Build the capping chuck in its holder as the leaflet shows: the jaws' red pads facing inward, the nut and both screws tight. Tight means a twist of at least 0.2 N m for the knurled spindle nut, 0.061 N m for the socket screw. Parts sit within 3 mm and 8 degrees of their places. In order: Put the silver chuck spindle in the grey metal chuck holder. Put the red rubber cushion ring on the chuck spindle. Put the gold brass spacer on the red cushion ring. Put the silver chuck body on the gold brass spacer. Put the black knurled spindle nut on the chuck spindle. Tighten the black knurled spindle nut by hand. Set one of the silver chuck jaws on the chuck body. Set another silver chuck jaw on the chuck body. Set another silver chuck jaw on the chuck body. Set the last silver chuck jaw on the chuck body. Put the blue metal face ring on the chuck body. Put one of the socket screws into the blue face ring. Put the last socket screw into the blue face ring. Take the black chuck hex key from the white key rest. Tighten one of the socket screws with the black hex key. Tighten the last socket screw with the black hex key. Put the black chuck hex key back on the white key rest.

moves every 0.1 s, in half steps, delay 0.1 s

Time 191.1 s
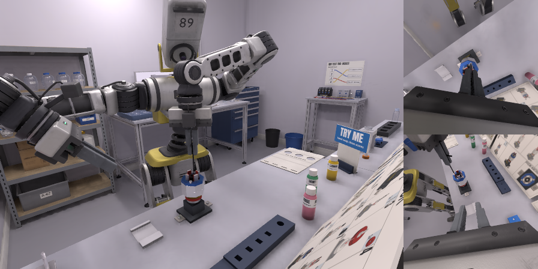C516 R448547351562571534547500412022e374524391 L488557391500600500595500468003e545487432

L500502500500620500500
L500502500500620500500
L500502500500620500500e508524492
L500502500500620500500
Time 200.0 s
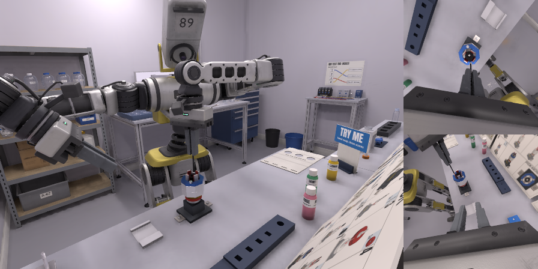C516 R448547351562571534548500412022e374524391 L488557391500600500414500550003e550505427

L500492502500416500500
L500496500500396500500
L500498500500388500500
L500500500500382500500
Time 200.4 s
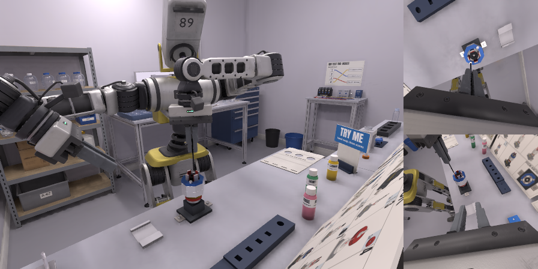C516 R448547351562571534548500412022e374524391 L488555391500600500401500488003e550501428

L500500500500380500500e496476506
L500500500500382502500
L500500500500382502500
L500500500500380500500
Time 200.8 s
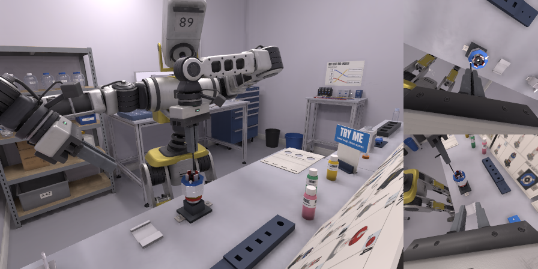C516 R448547352562571534547500412022e374524391 L488555391500600500456500410003e549496429

L500500500500380500500
L500500500500382500500e490470510
L500500500500382500500
L500498500500380500500
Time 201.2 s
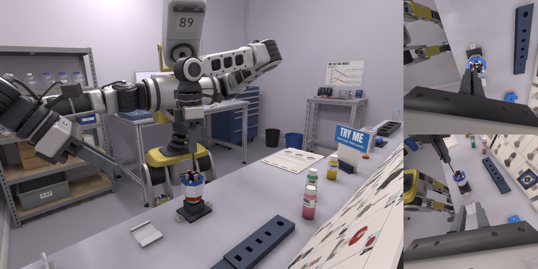C516 R448547352562571534547500412022e374524391 L488555391500600500543500410003e547490431

L500500500500380500500
L500500500500382500500
L500500500500382500500
L500498500500380500500
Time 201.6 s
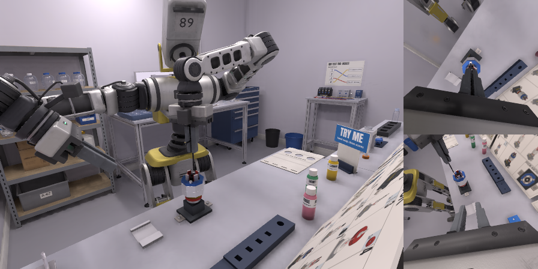C516 R448547351562571534547500412022e374524391 L488555391500600500597500477003e544485433

L500500500500380500500e479466515
L500500500500382500500
L500500500500382500500
L500500500500382500500
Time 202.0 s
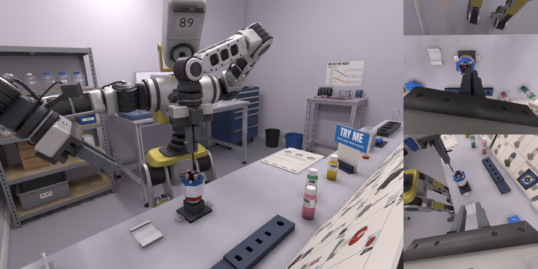C516 R448547352562571534548500412022e374524391 L488555391500600500579500561003e539478436

L500500500500382500500
L500500502500380500500
L500498500500388500500
L500498500500428500500
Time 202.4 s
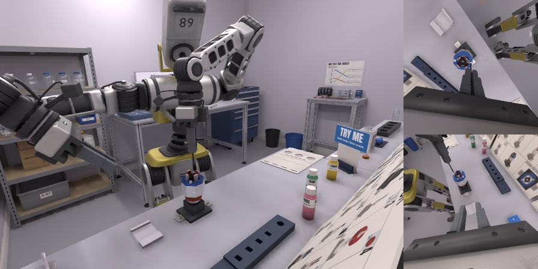C516 R448547352562571534548500412022e374524391 L488555391500600500504500600003e533472440

L500500500500470500500
L500502500500492500500
L500500500
hold
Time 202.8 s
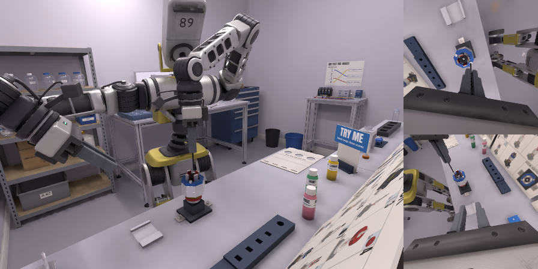C516 R448547352562571534548500412022e374524391 L488555391500600500490500600003e532471440

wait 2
L500504500
L500510500500502500500
L500510500
L500508500
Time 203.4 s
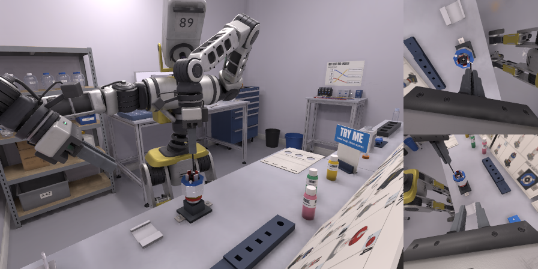C516 R448547351562571534547500412022e374524391 L488556391500600500491500600003e532472440

L500506500
L500506500500508500500
L500504500500550500500
L500502500500594500500
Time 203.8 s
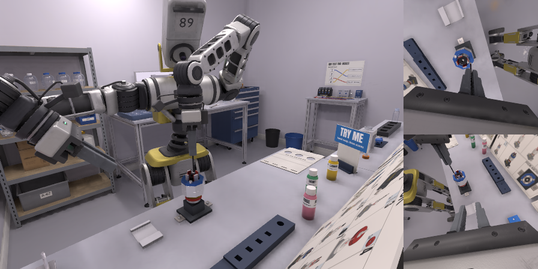C516 R448547352562571534547500412022e374524391 L488557391500600499506501600003e533473439

L500502500502614500500e531526483
L498502498502620502500
L498502500500620502500
L500502500500620500500
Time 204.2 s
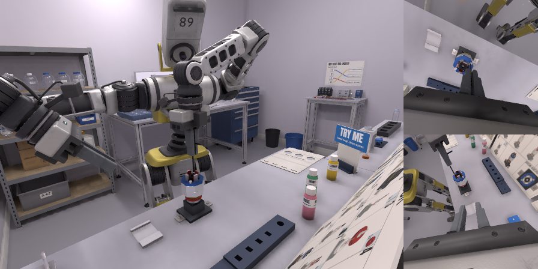C516 R448547351562571534547500412022e374524391 L487557391500600500580500559003e540479435

L500502500500620500500
L500502500500620502500
L500502500500620502500
L500502500500620500500e514526490
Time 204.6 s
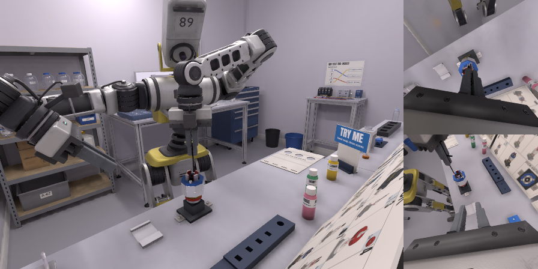C516 R448547352562571534547500412022e374524391 L488557391500600500599500485003e543485433

L500502500500620500500
L500502500500620500500
L500502500500620500500
L500502500500620500500
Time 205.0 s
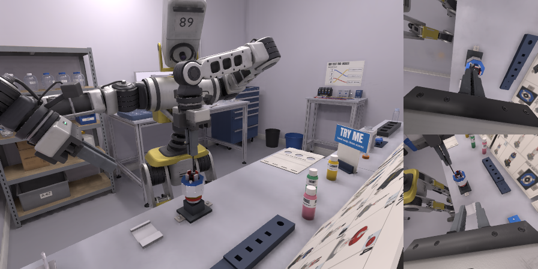C516 R448547352562571534547500412022e374524391 L487557391501600500541500409003e547492430

L500502500500620500500
L500502500500620502500e508518496
L500502500500620500500
L500502500500620500500
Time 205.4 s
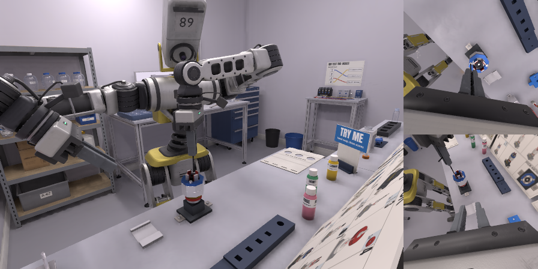C516 R448547352562571534547500412022e374524391 L488557391500600500454500411003e548497429

L500502500500618500500
L500502498500618500500
L500502498500620500500
L500502500500620500500
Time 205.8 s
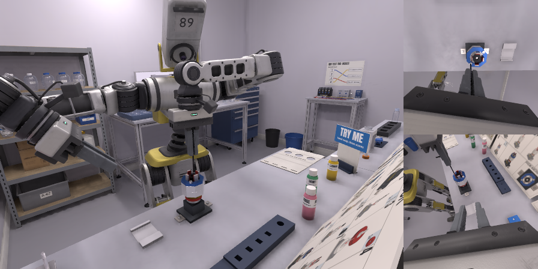C516 R448547352562571534547500412022e374524391 L487557391500600500402500479003e549502428

L500502500500620500500
L500502500500612500500
L500502498500570500500
L500502498500526500500
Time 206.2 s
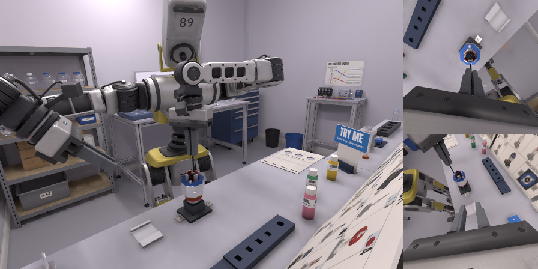C516 R448547352562571534547500412022e374524391 L488557391500600500414500551003e550505427

hold
hold
L500496500500492500500
L500488500500478500500
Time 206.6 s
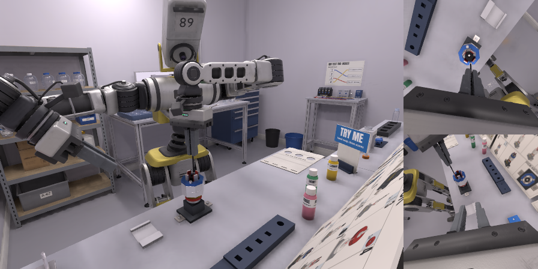C516 R448547352562571534547500412022e374524391 L488557391500600500415500552003e550505427

L500486500500446500500e500478506
L500490500500416500500
L500496500500396500500
L500500500500386502500
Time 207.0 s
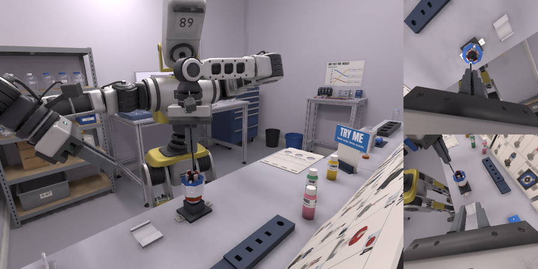C516 R448547352562571534547500412022e374524391 L487555391500600500400500508003e549502428

L500500500500382500500
L500498500500380500500
L500500500500380500500e494476506
L500500500500382500500
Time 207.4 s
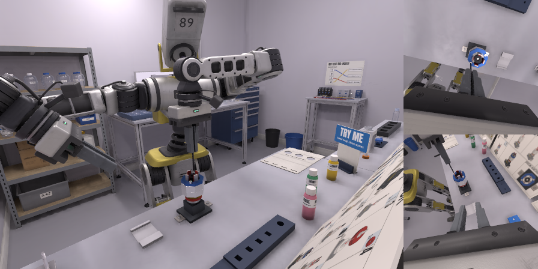C516 R448547351562571534547500412022e374524391 L487555391500600500440500420003e549497429

L500500500500382500500
L500500500500382500500
L500500500500380500500
L500500500500380500500e490470510
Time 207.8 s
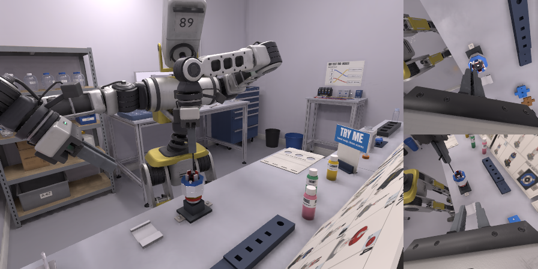C516 R448547351562571534548500412022e374524391 L488555391500600500524500403003e547492430

L500500500500382500500
L500498500500382500500
L500500500500380500500
L500500500500380500500
